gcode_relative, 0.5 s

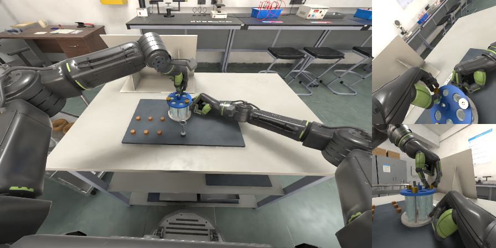R 551 3 877, -2 83 -56, 74 39 55, 0, tips 21 44 81, 17 48 124, 6 43 74, -10 41 66, -22 39 60. L 575 44 963, 8 -3 -100, -92 37 -9, 12, tips 19 -33 124, 24 -62 126, 5 -59 124, -10 -43 56, -22 -42 51. Base. Head 2 48. Camera 100 3 1275, 67 3 -74, 4 -100 0

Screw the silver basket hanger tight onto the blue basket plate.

T1 G91 G1 X0.0 Y0.0 Z0.0 A0.0 B0.0 C0.0 S0.3
T2 G91 G1 X0.0 Y0.0 Z0.0 A0.0 B0.0 C0.0 S19.4
T2 M100 (thumb) -3.0 1.6 0.0
T2 M100 (index) 0.0 -1.2 0.0
T2 M100 (middle) 0.9 -3.3 1.1
T2 M100 (ring) 0.4 2.8 5.3
T2 M100 (little) -0.5 0.8 3.7
